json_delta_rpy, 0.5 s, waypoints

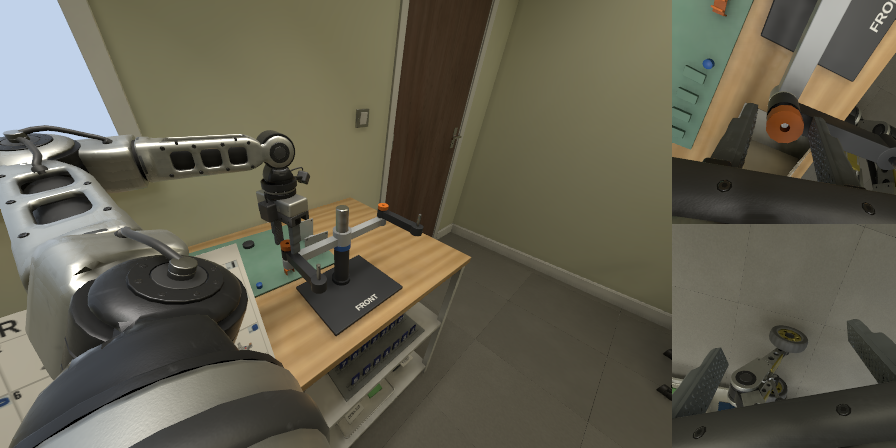R 100 -499 792, 0 0 -100, -87 -50 0, 110. L 243 485 1001, 0 -1 -100, 26 -97 1, 48. Base. Head 55 30. Camera 92 74 1296, 50 71 -50, 82 -57 0

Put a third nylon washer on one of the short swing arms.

{"left": {"position": {"x": -16.8, "y": 18.0, "z": 30.7}, "rotation": {"roll": 0.6, "pitch": -1.5, "yaw": 4.9}}, "base": {"forward": 0.1, "left": 0.0, "turn_left": 0.0}}
